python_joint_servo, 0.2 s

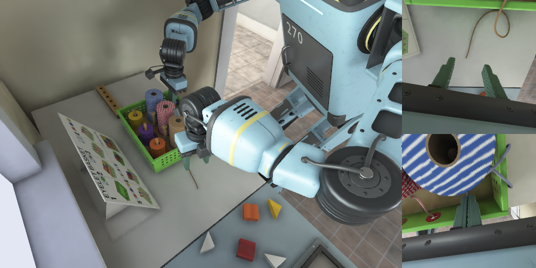R joints 86 31 -82 97 61 -82 44, 490 -128 751, 7 3 -100, 37 -93 0, 1. L joints 93 41 -85 104 70 -85 -16, 476 193 793, 1 1 -100, -98 -19 -1, 50. Torso joints 411. Base. Camera 587 546 1327, -21 -63 -75, -97 25 6
right.servo_j([1.506, 0.548, -1.436, 1.699, 1.063, -1.428, 0.772])
right.gripper.move(0.001)
left.servo_j([1.621, 0.722, -1.475, 1.821, 1.218, -1.486, -0.279])
left.gripper.move(0.050)
torso.move(0.411)
base.move(0.000, 0.000, 0.000)

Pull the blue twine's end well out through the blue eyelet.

right.servo_j([1.511, 0.534, -1.437, 1.670, 1.107, -1.467, 0.754])
right.gripper.move(0.000)
